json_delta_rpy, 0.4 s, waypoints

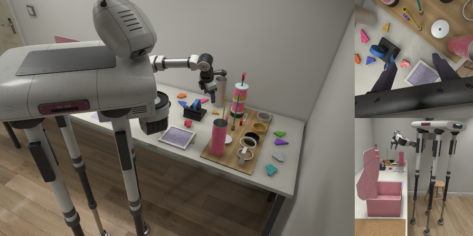R 568 236 278, 23 17 -96, 16 -98 -13, 74. Base. Camera 161 -834 1003, 17 77 -61, 98 -21 0

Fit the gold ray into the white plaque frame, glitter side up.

{"arm": {"position": {"x": 49.5, "y": 116.9, "z": -77.3}, "rotation": {"roll": -2.3, "pitch": 0.5, "yaw": 12.2}}, "base": {"forward": -0.1, "left": 0.0, "turn_left": 0.0}}
